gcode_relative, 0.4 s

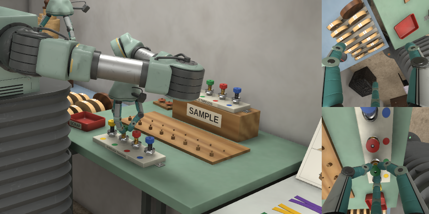R 347 -191 65, 0 0 -100, -82 57 0, 17, tips 0 -16 146, 16 5 146, -13 12 145. L 382 231 260, 0 0 -100, 0 -100 0, 142, tips 0 82 147, 71 -41 147, -71 -41 147. Base. Camera -493 -1268 559, 64 70 -30, 75 -66 4

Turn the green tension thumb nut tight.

T1 G91 G1 X0.4 Y-0.1 Z3.7 A0.0 B0.0 C0.0 S22.0
T1 M100 (thumb) -1.0 -25.5 13.0
T1 M100 (index) 38.4 1.8 20.4
T1 M100 (middle) -20.9 30.7 20.4
